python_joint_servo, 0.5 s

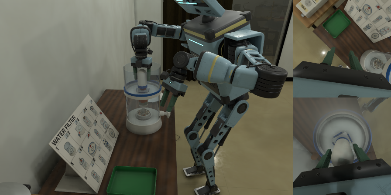R joints 121 10 -96 87 100 -86 23, 477 10 318, 0 0 -100, -80 60 0, 68. L joints 104 74 -79 128 -111 85 67, 454 353 314, 40 9 -91, 23 -97 0, 44. Torso joints 450. Base. Camera 720 1090 761, -21 -86 -46, -97 25 -3
right.servo_j([2.116, 0.175, -1.678, 1.525, 1.749, -1.507, 0.408])
right.gripper.move(0.068)
left.servo_j([1.821, 1.297, -1.378, 2.241, -1.933, 1.483, 1.171])
left.gripper.move(0.044)
torso.move(0.450)
base.move(0.000, 0.000, 0.000)

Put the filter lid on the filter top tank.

right.servo_j([2.218, 0.167, -1.624, 1.476, 1.845, -1.596, 0.378])
left.servo_j([1.821, 1.296, -1.379, 2.240, -1.933, 1.483, 1.171])
